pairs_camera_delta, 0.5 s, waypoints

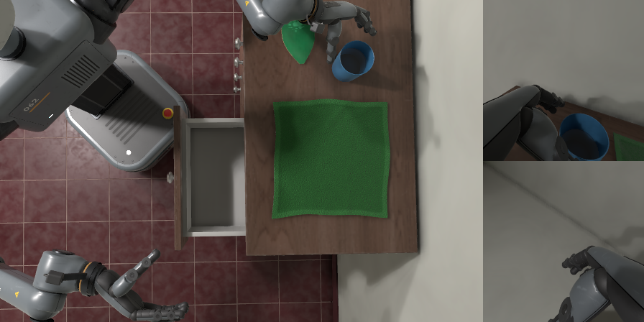R -141 232 777, 91 -40 -7, 40 92 0, 96, tips 17 -13 122, 29 106 124, 6 107 125, -18 107 121. L 259 -280 987, 40 57 72, -79 61 -4, 96, tips 17 13 122, 29 -106 123, 6 -107 125, -18 -107 121. Camera 2027, 3 -4 -100

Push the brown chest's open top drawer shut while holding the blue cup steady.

R: position x=+0 y=+0 z=+0 | L: position x=+15 y=+21 z=+27 rotation rx=-0.1 ry=+0.1 rz=+0.0
